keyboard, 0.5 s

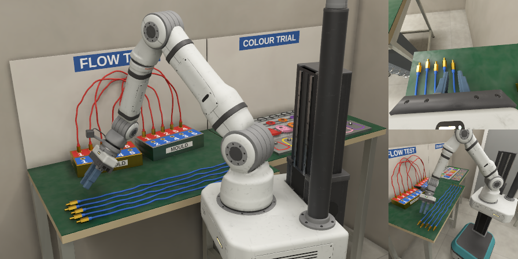R -365 666 1299, -58 75 -33, -50 -1 86, 21. Base. Camera 1532, -1 35 94, 100 2 0

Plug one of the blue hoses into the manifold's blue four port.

> a31 f27 s19 e1
